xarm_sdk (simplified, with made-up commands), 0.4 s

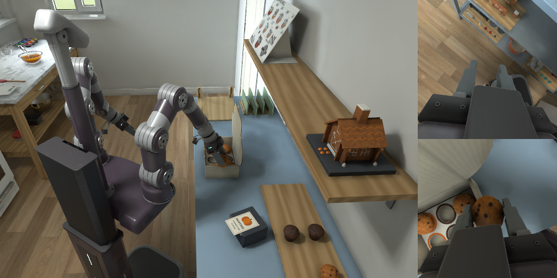R 411 -287 136, 15 -46 -87, -95 -32 1, 54. L 365 253 137, 52 -24 -82, -43 -90 -1, 38. Base. Camera -525 -769 997, 70 42 -58, 52 -86 0
right.set_servo_cartesian([411.2, -286.5, 135.9, 179.6, -29.1, -71.0])
right.set_gripper_position(489)
left.set_servo_cartesian([365.0, 252.9, 137.3, -179.3, -35.3, -26.0])
left.set_gripper_position(344)
base.move(0.0, 0.0, 0.0)

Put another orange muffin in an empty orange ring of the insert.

right.set_servo_cartesian([487.4, -215.4, 133.7, 180.0, -28.5, -64.0])
right.set_gripper_position(480)
left.set_servo_cartesian([365.2, 253.0, 137.1, -179.3, -35.3, -26.0])
base.move(0.1, 0.0, 0.0)
